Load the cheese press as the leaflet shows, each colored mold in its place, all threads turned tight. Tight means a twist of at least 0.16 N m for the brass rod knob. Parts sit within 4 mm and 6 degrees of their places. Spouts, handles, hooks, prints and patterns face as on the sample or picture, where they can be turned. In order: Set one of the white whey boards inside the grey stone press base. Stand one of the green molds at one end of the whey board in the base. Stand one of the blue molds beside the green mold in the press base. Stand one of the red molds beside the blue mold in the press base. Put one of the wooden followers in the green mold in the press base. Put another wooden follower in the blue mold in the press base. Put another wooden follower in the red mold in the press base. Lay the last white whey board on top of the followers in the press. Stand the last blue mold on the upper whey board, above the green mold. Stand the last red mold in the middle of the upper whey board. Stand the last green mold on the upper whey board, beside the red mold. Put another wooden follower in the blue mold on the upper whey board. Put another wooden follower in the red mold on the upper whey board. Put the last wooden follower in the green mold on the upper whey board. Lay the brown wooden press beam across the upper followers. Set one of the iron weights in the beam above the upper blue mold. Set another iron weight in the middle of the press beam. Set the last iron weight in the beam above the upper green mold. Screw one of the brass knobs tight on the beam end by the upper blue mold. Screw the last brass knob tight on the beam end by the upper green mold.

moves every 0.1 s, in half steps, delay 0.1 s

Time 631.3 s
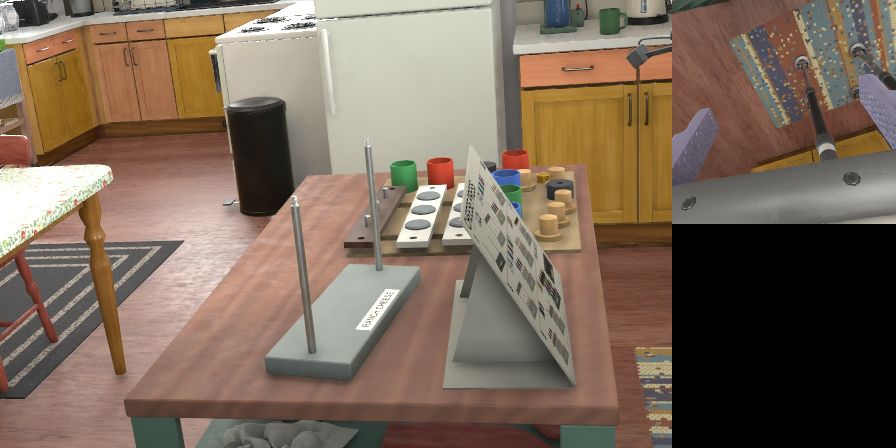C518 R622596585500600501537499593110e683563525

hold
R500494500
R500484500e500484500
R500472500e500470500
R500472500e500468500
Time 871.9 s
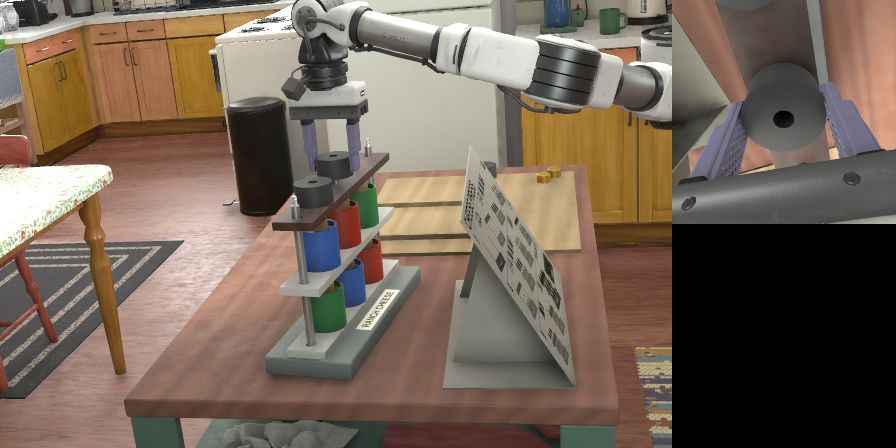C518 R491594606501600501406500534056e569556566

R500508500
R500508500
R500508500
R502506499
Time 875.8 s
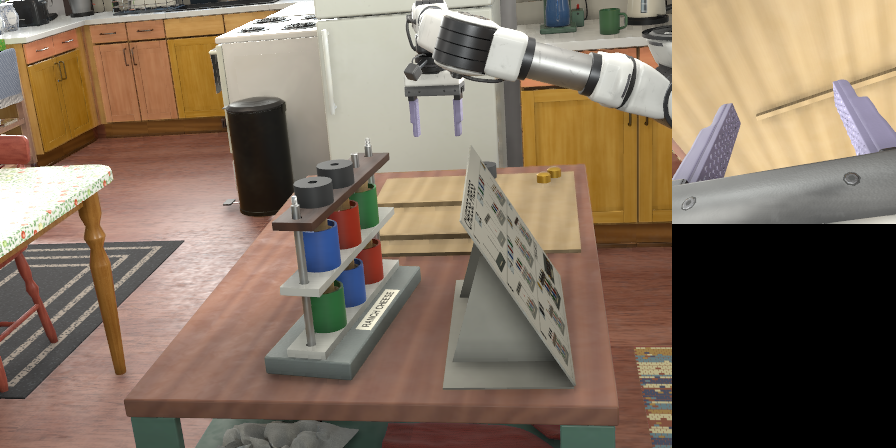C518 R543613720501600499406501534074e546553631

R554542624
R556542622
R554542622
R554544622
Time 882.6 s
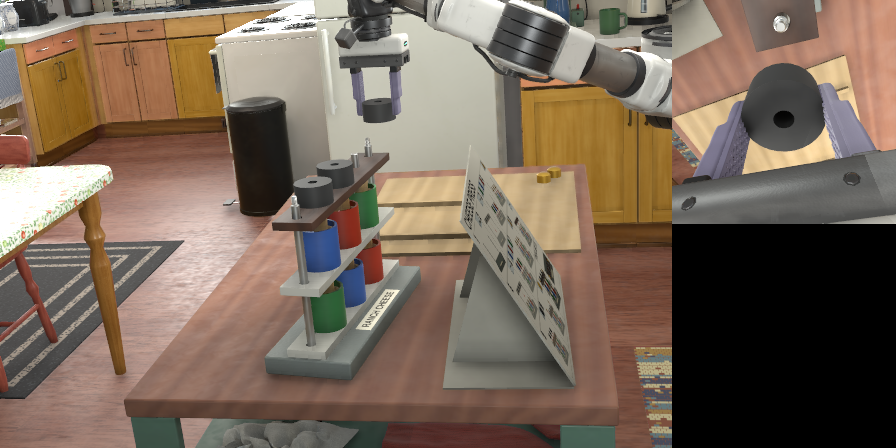C518 R510583650501600501406501534052e562546580

R455502402
R465524425
R479536454
R489534476
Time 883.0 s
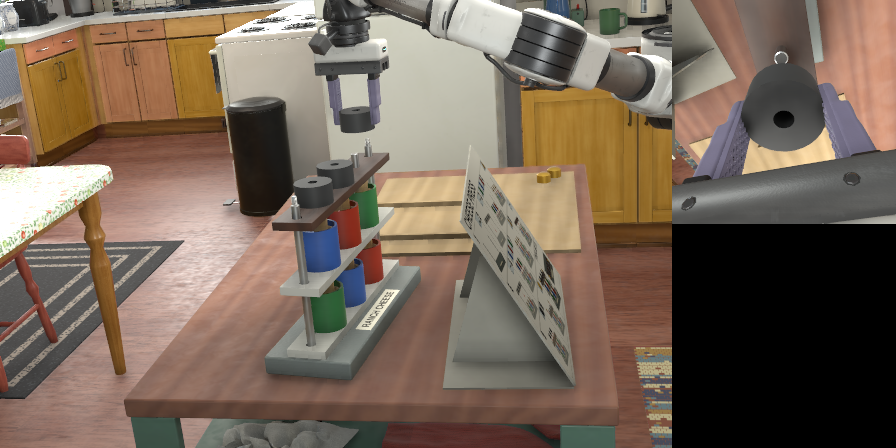C518 R500584630501600501406500534052e565549573

R498522492
R500508500
hold
hold
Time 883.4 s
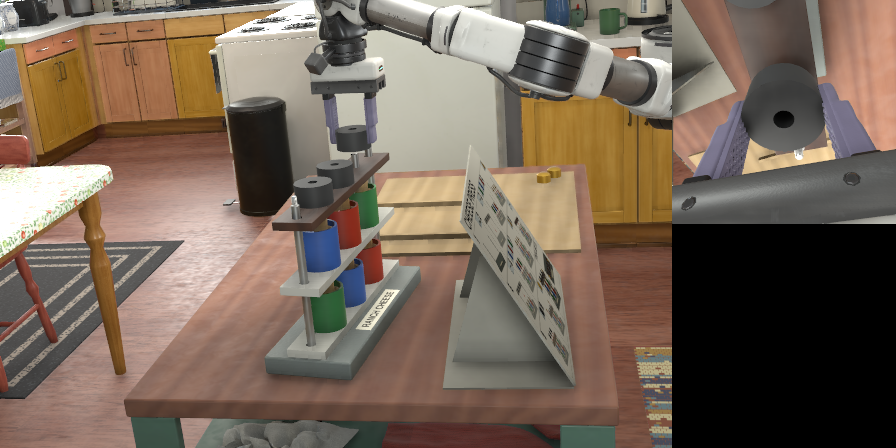C518 R499589627501600501406500534052e566552571

hold
R500498500
R500502500
R500506500
R500506500
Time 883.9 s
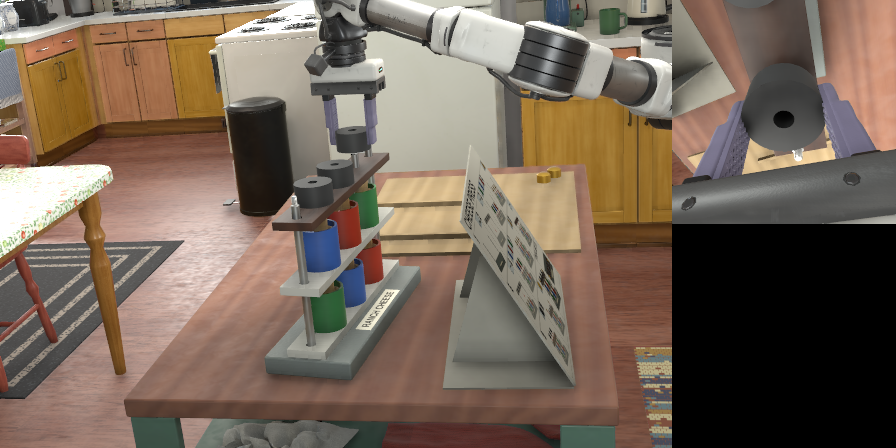C518 R499590627501600501406500534052e566552571

R500506500
R500508500
R502508499
R502508499
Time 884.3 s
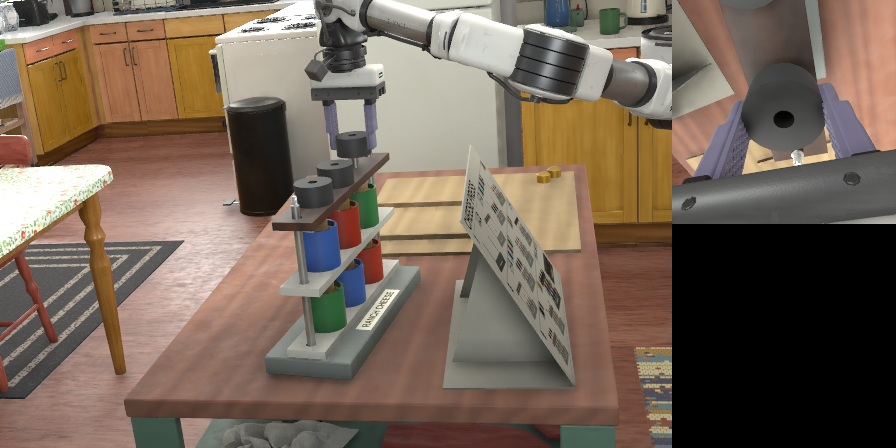C518 R499592628501600501406500534052e566553571

R500506500
R500506500
R500506500
R502506499
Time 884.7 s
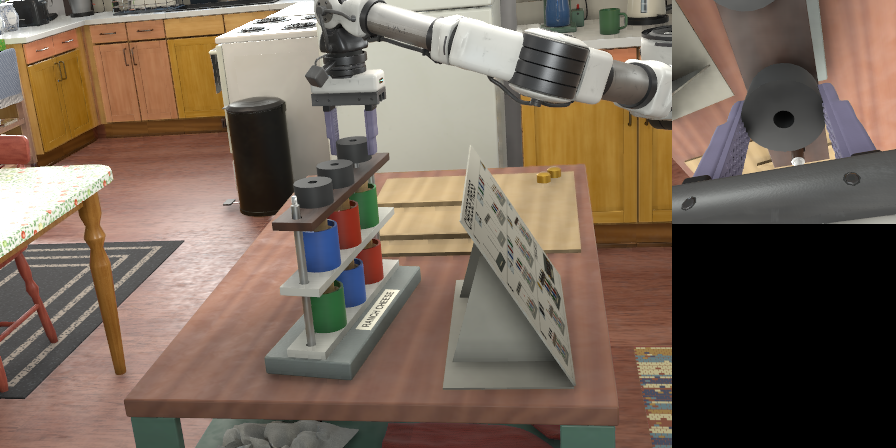C518 R499594628501600501406500534052e566554570

R500506500
R500506500
R501508502
R502508501
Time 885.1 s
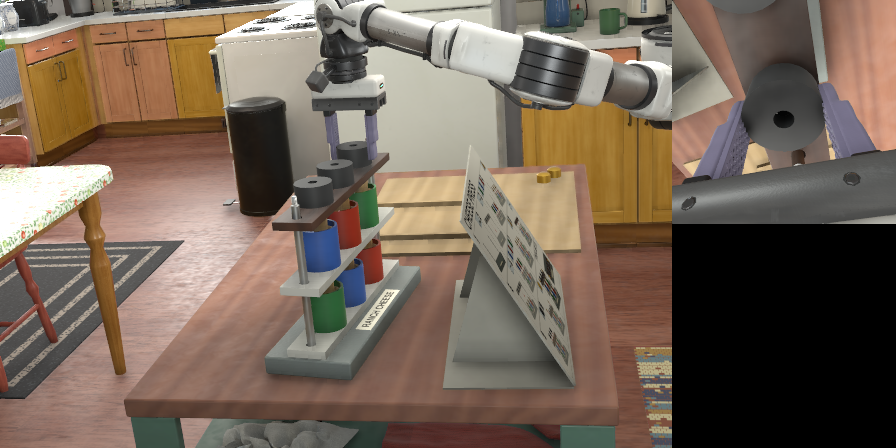C518 R499596628501600501406500534052e566555570

R502504499
hold
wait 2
R500502500500500500515
hold
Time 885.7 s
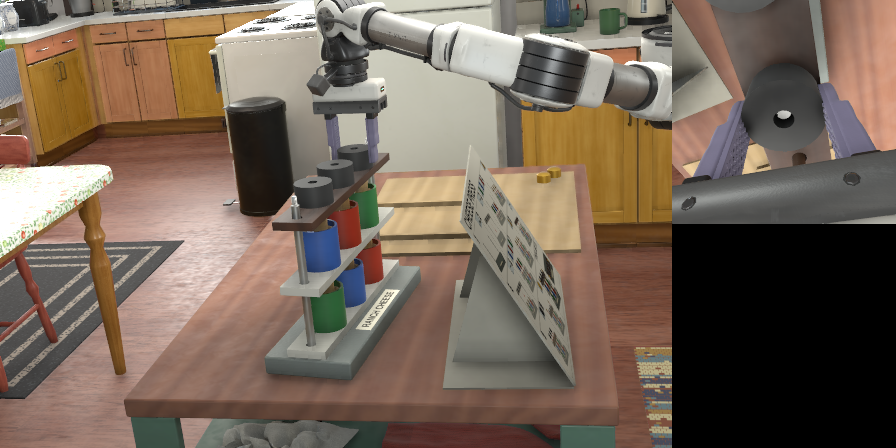C518 R499597628501600501406500534052e566556570

hold
hold
hold
hold
hold
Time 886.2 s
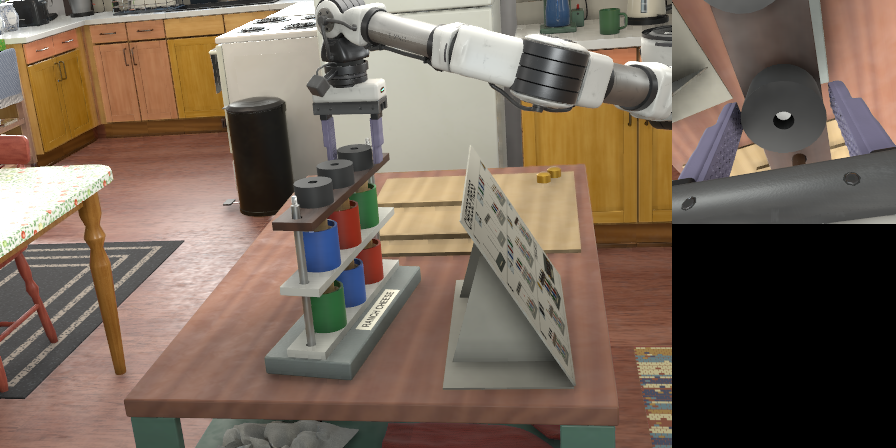C518 R499597628501600501406500534067e566556570

hold
R500494500
R500482500
R504466507
R511450518
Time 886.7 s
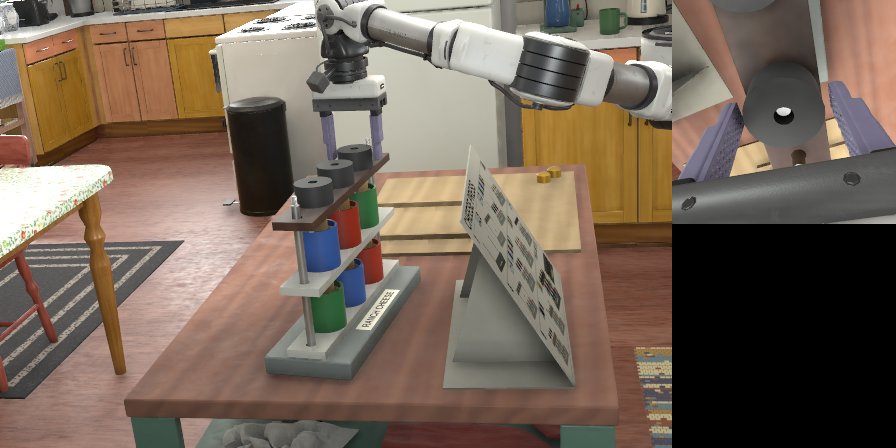C518 R499595628501600501406500534067e566556570

R524450543500496500500
R538466572500490500500
R552492600500482500500
R561512616500472500500
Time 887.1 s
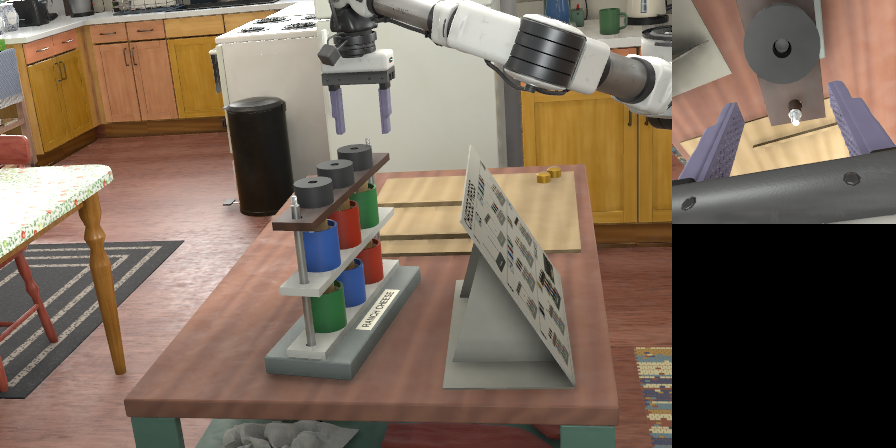C518 R505587638500600501405500530067e565550573

R564526621500458500500
R565534623500446500500
R566538623502438499500e467500555
R566542621502432499500e462508560
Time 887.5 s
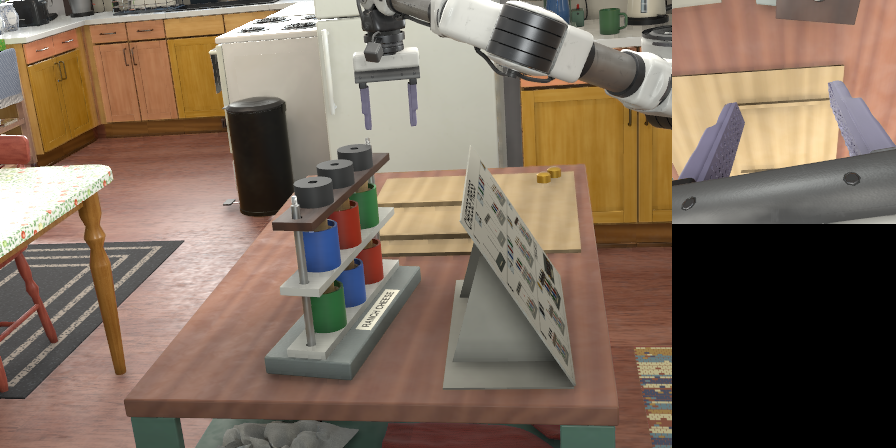C518 R518593662500600500400500500067e561546582

R567544618502430499500e456524568
R569544616502428499500e462514574
R573544615502428501500e462522581
R574540613502428501500e466518588
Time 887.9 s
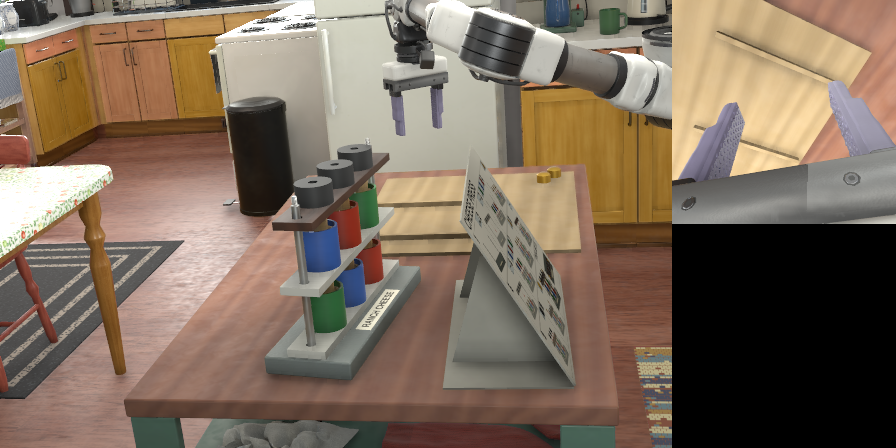C518 R531601686501600500412501453067e553549596

R576542612502430501500e474510594
R577544610502430499500e475518600
R581544609502428499500e481520605
R585544607502428499500e490512608
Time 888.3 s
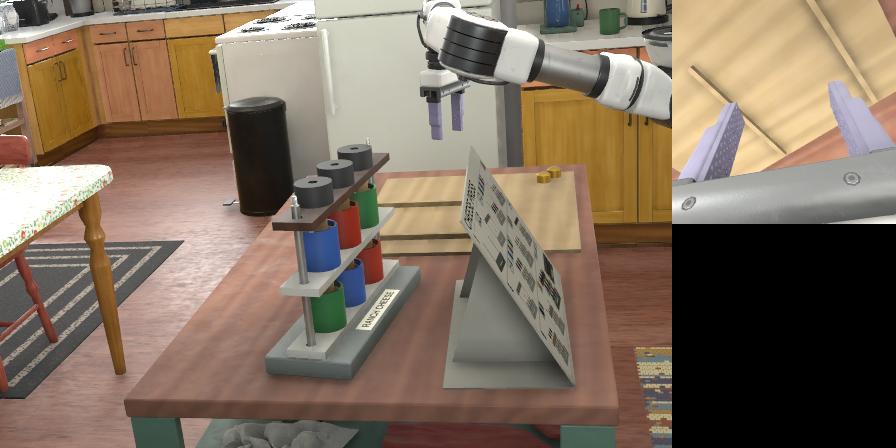C518 R547610708500600500444500417067e547552615

R587542605502428501500e503498611
R590540602502430501500
R591542600502432499500
R593542599502438499500
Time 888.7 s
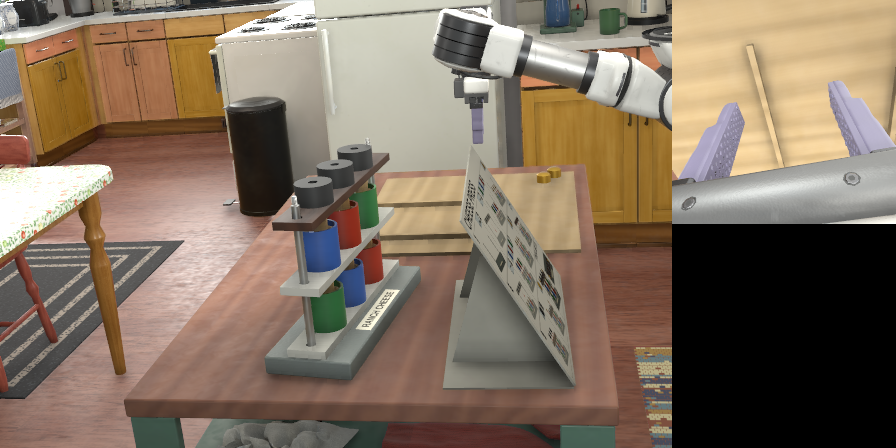C518 R565619728499600500490500401067e546553638

R596542600502446499500
R598542600502458501500
R595546597502470499500
R592546595502482499500
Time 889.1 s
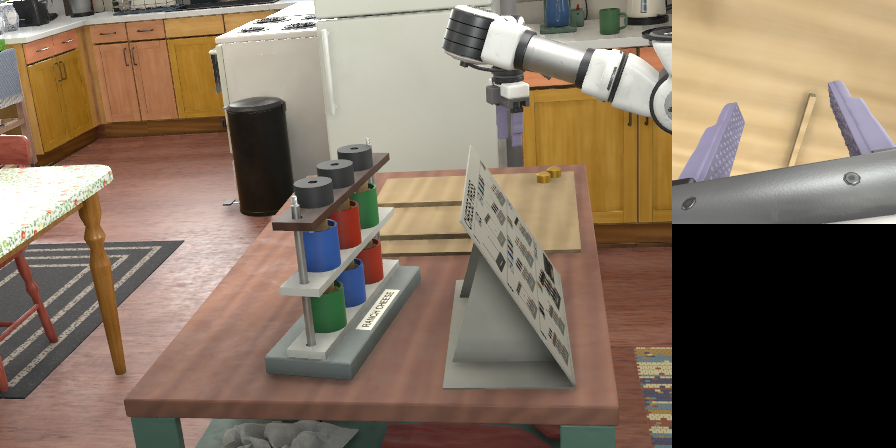C518 R584627748499600499524500403067e553555662

R584546587502490499500
R572542574
R552536552
R531526531
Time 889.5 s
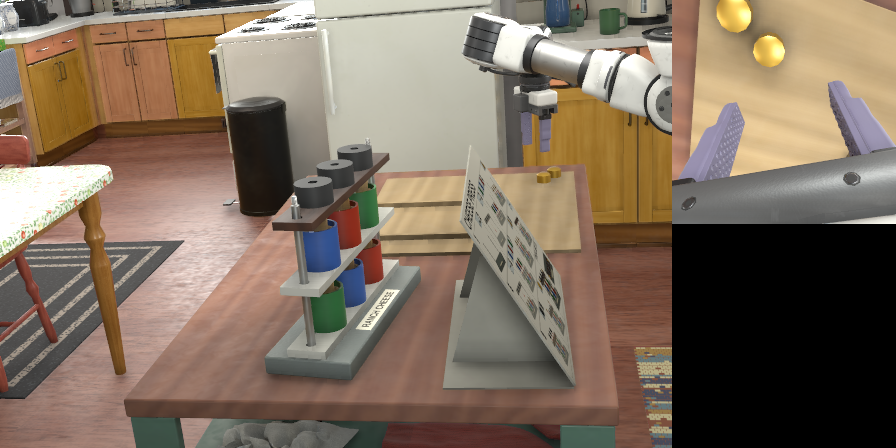C518 R600637764499600499530499405067e564561682

R514518515
R505508505
R502502501
hold
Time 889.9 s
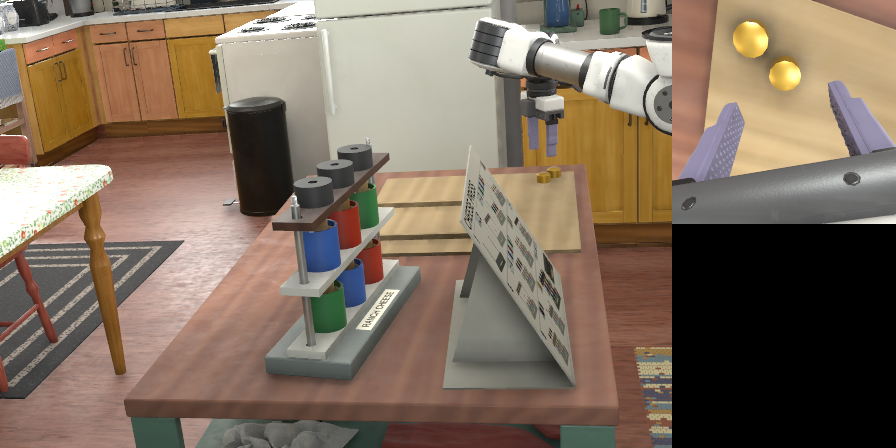C518 R603640767499600500530500405067e567564687

hold
R498508501500500500482
R500520500
R499542498499500498500
R502556499499500496500
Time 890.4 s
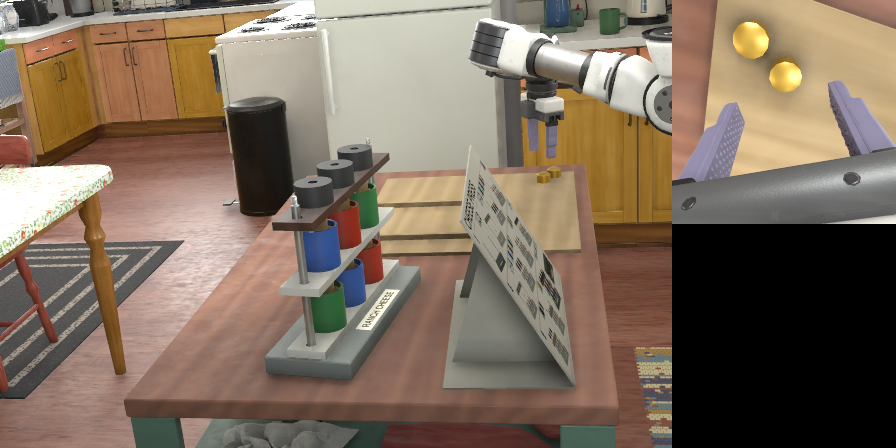C518 R603641767499600500530500405063e567565687

R500560500
R500554500
R500540500
R500526500
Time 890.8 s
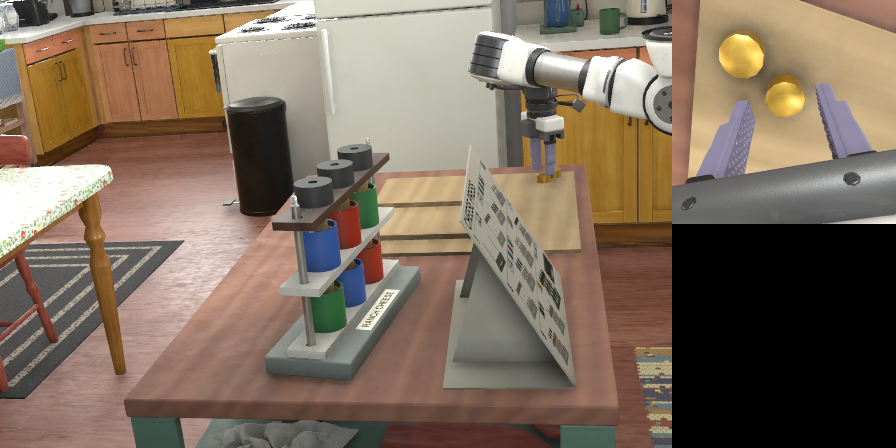C518 R604652767501600499530499405049e567571688

R500512500
hold
hold
hold
hold
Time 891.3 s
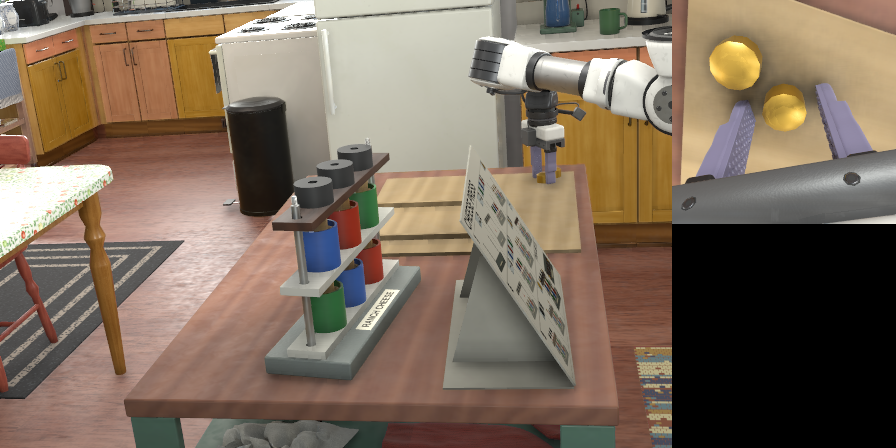C518 R604656767501600499530499405049e567572689

R498500501500500500478
hold
hold
hold
hold
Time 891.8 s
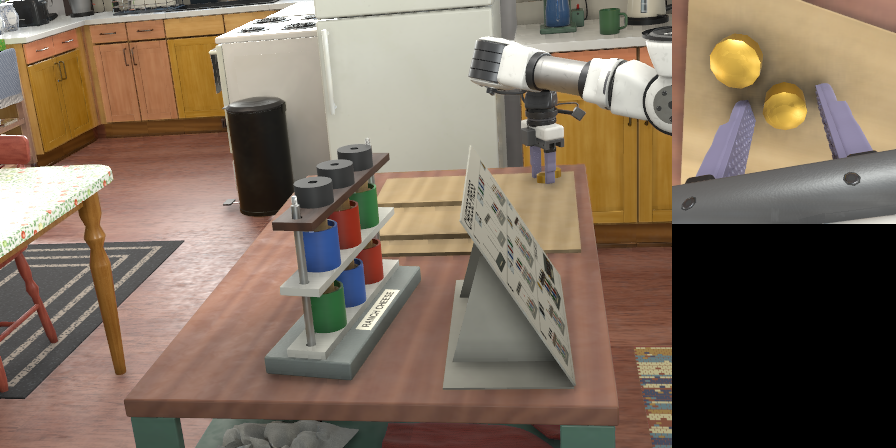C518 R604656767501600499530499405049e567572689

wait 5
R500498500
R500488500
R499474496
R488458478
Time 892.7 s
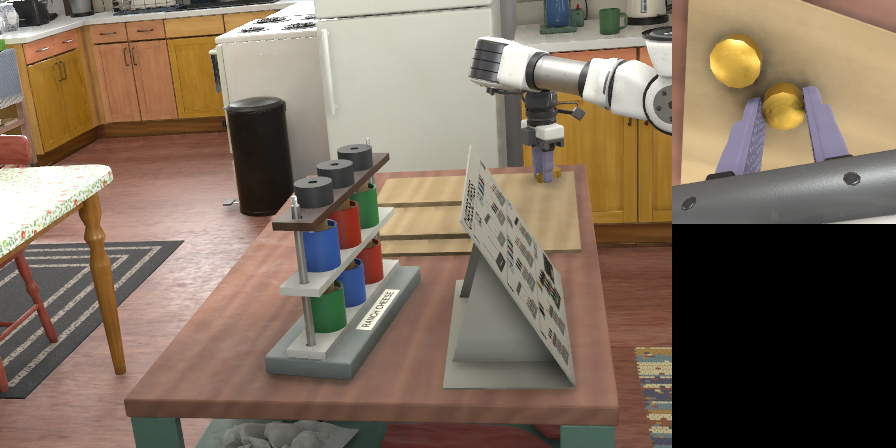C518 R604655767501600499530499405030e567572689

R474446457
R456438431
R442436410
R432440394e441456390
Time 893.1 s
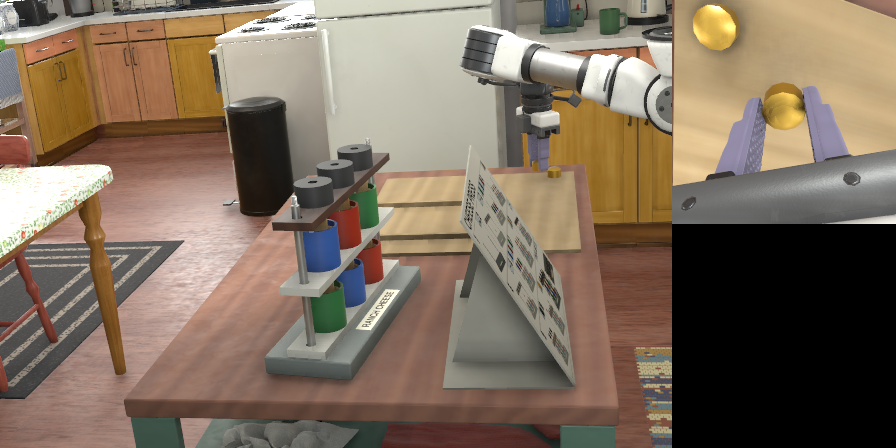C518 R599645760501600500530500405030e561565680

R430444388e448460384
R430446386e456462377
R430448386
R429450384498500499500e466494368
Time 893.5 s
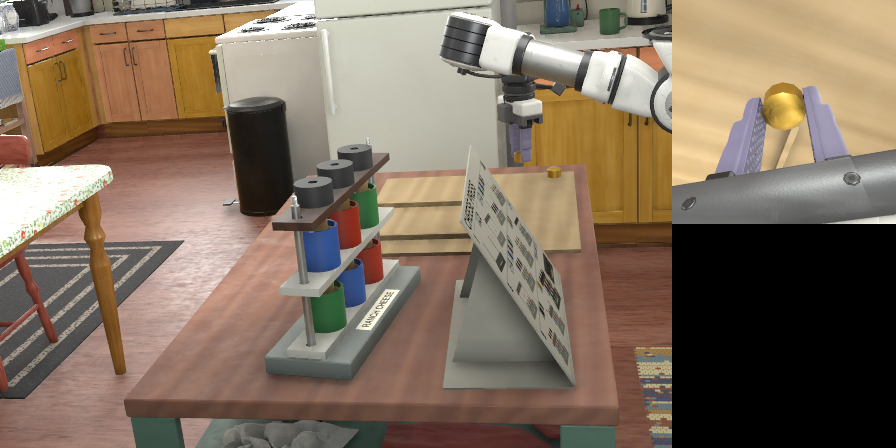C518 R585633738501600500530500405030e550556657

R427452385498498499500e474504364
R425454386498492499500e486500363
R427452383498486501500e503484365
R427450385498478501500e513482366
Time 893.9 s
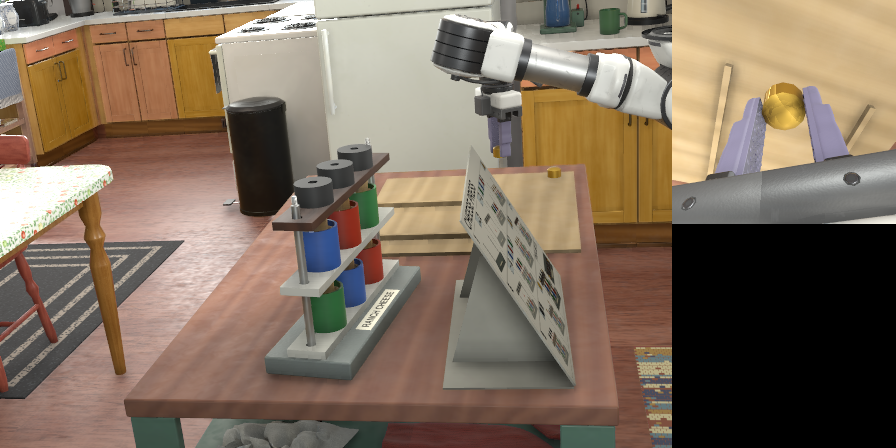C518 R571624716501600500532500405030e545554630

R427452385500468500500e514510370
R425452386499458498500e521516372
R427454383499450498500e535504377
R427452385500444500500e548484387
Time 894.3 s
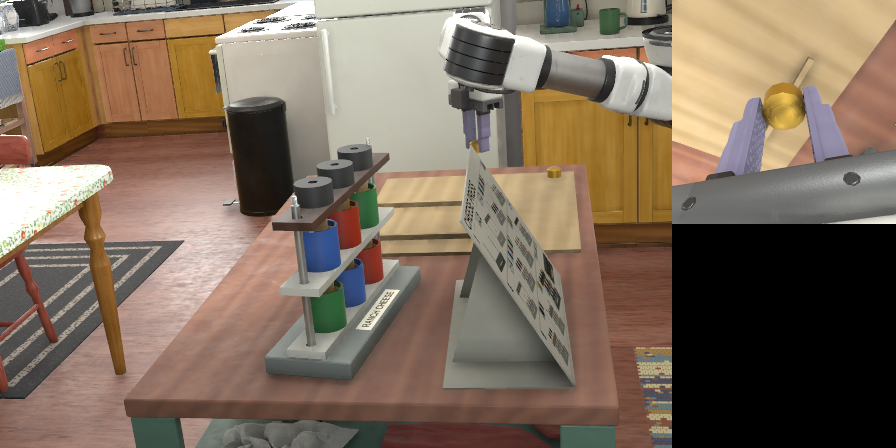C518 R556614693501600501551500414030e548555603

R427450385500438500500e555480398
R427450385500436500500e558480410
R427452385500436500500
R428452387500436500500
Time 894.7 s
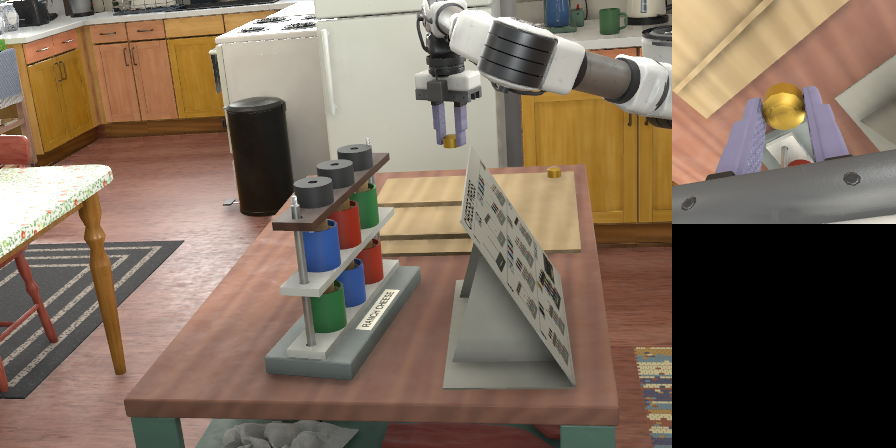C518 R542604670501600501581500442030e559551581

R428452387499436498500
R428452387499436498500
R428452387500436500500e548482462
R430452386500436500500e540484471
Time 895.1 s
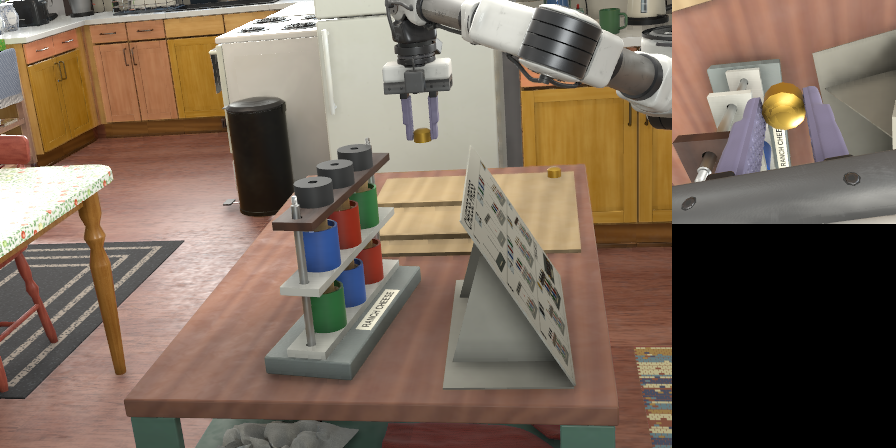C518 R527595647502600502599499483030e571547569

R430450386500438500500
R428450387500438500500
R428452387498436501500
R428454387498436501500
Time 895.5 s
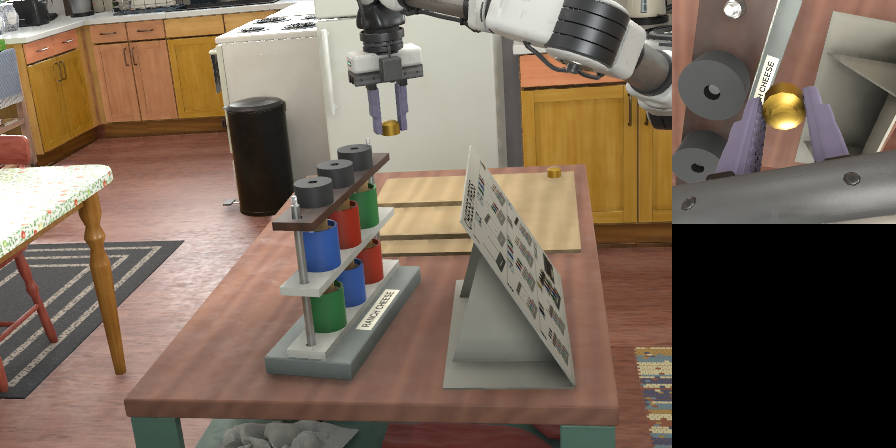C518 R512585625501600503596498527030e578543564

R428456387500436500500
R427460385501440502500
R427466383500444500500
R425476384498450501500
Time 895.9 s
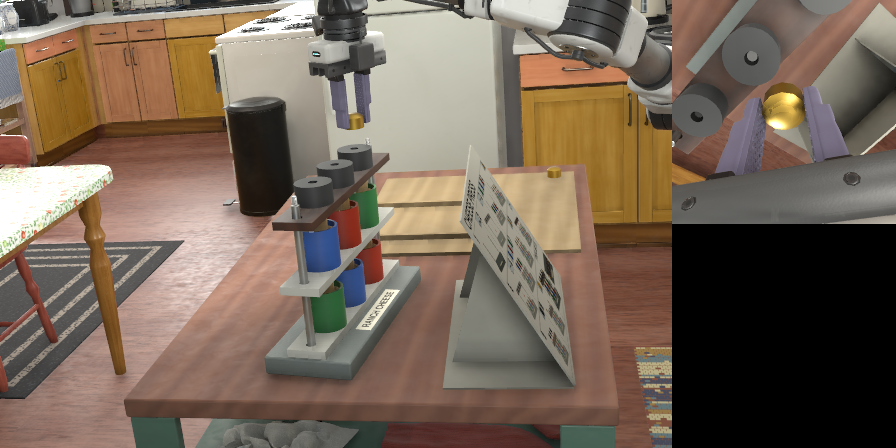C518 R498576602501600504575497566030e578540566

R425490386498458501500
R429512393499470502500
R436536403501478502500
R454558430498486501500
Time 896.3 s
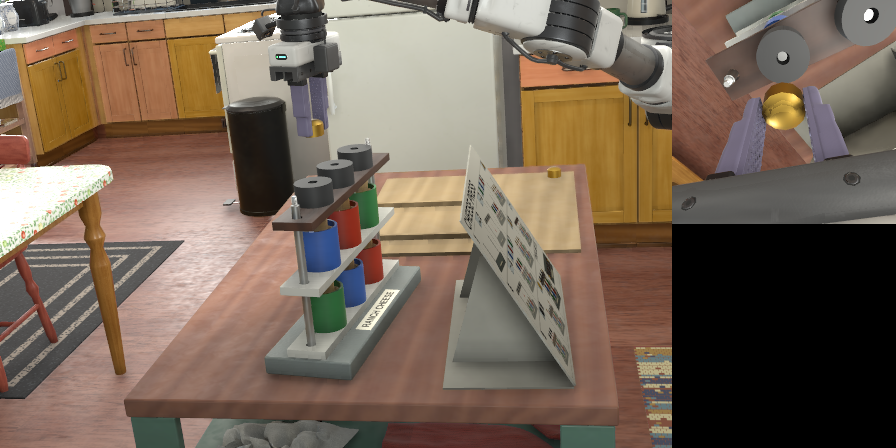C518 R483574578500600504552497585030e569542574

R470568458
R483558482498498501500
R492542494
R498520501
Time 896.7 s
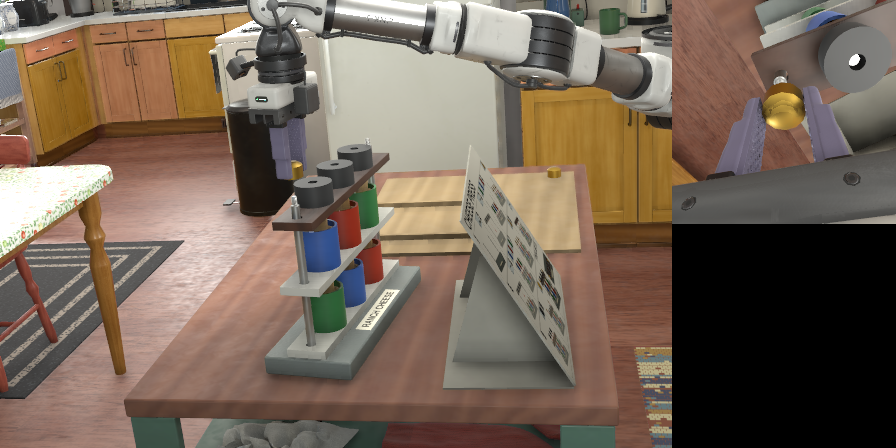C518 R476586568500600503546497589030e563549576

R501508502
hold
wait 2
R500500500
R500504500499490498500
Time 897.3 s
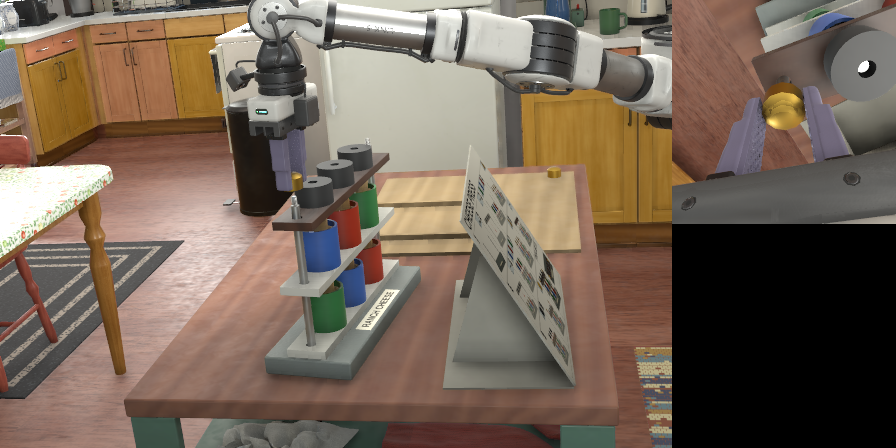C518 R476588568499600503546497589030e564550575

R502508499498480499500
R502510499497472497500
R501508498498472499500
R500508500498480499500
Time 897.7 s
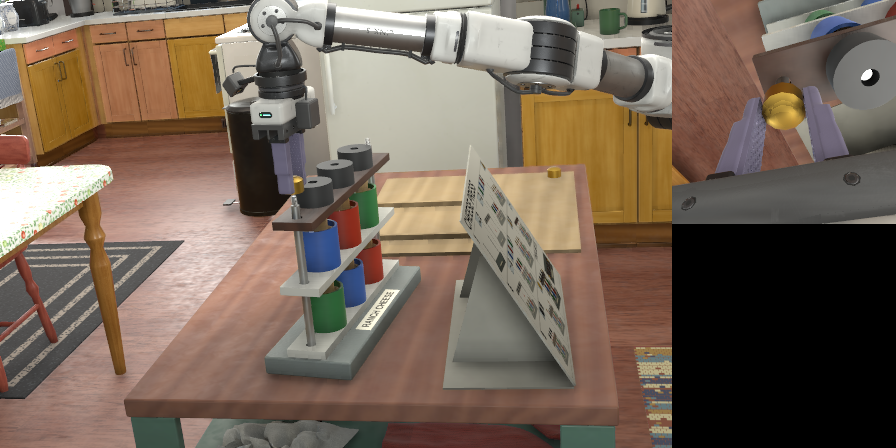C518 R476590568501600502535498593030e564551575

R500510500
R500510500
R500510500
R500510500
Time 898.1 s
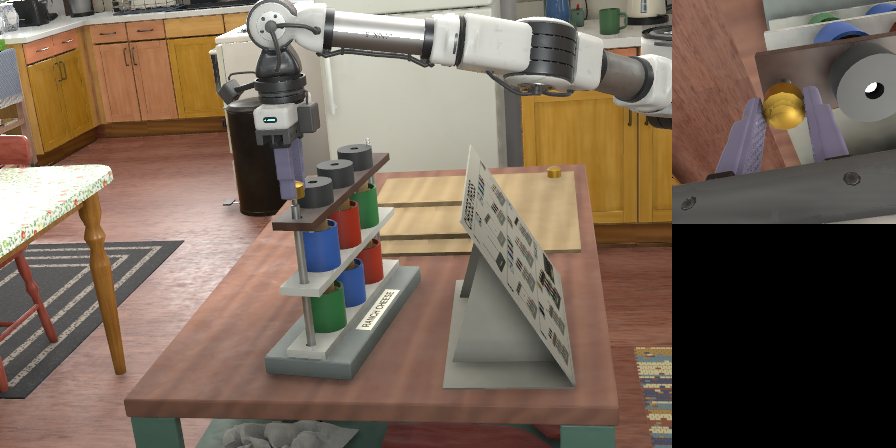C518 R476592568501600501527499596030e564551574

R500510500
hold
hold
R500504500500528500500
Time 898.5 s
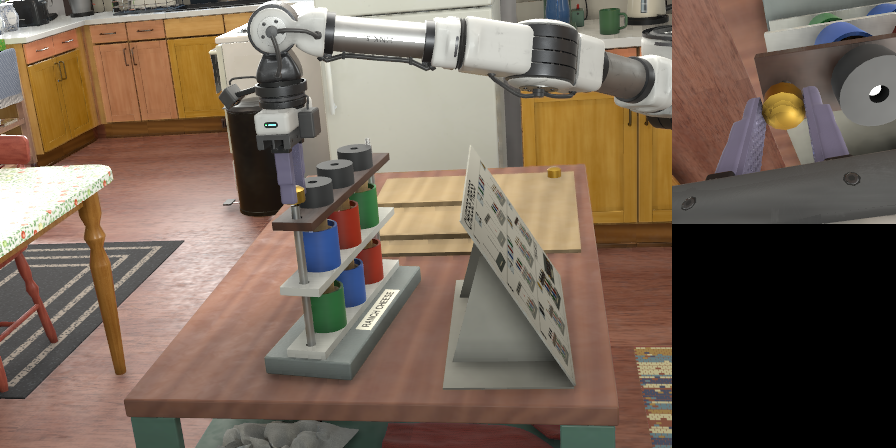C518 R476593568501600501527499596030e564552574

R500504500500560500500
R500504500500590500500
R500504500500608500500
R501506502500618500500
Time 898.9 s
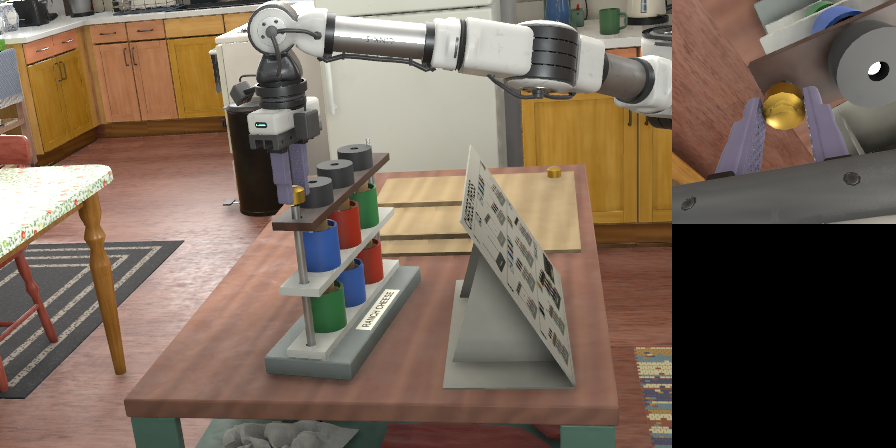C518 R476593568501600501558499581030e564552573

R501506502500618500500
R501506502500618500500
R501506502500618500500
R501506502500620500500
